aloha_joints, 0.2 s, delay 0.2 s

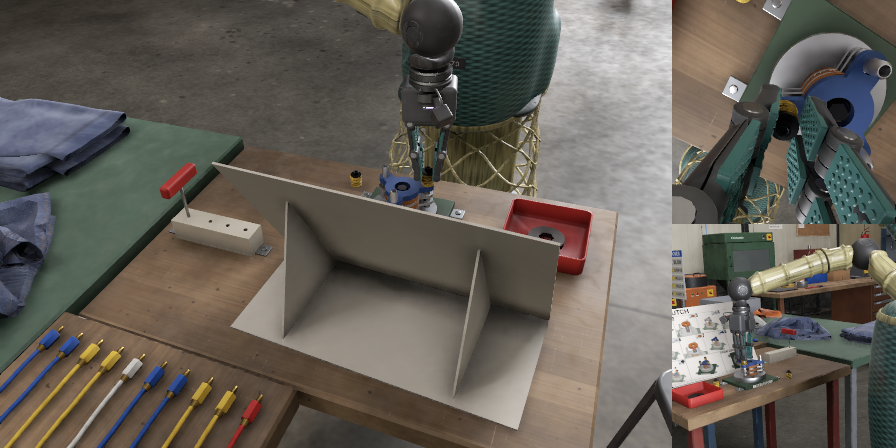R joints 124 16 64 93 123 75 54, 724 82 116, 0 1 -100, 21 -98 -1, 17. Torso joints 428. Camera 1534 289 658, -71 -34 -62, -38 92 -7
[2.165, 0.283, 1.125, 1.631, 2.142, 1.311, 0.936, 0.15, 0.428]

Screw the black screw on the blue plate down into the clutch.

[2.272, 0.221, 0.977, 1.630, 2.273, 1.212, 1.753, 0.00, 0.427]
